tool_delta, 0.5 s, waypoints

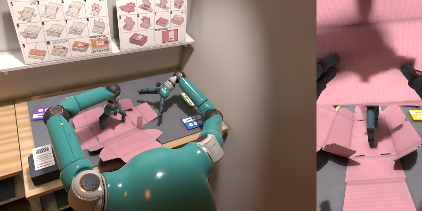R 58 932 968, -69 56 -46, -55 0 83, 126, tips 0 -101 127, 12 102 129, -12 102 129. L -121 996 866, -1 100 0, 89 0 46, 98, tips 0 58 145, 12 -56 146, -12 -58 146. Base. Camera 1024, 9 69 72, 99 -13 0

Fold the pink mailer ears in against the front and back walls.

R484540589504500493500t500499500i500500500m500500500 L501501514499500500485t500498500i500502501m500508501 B500500500
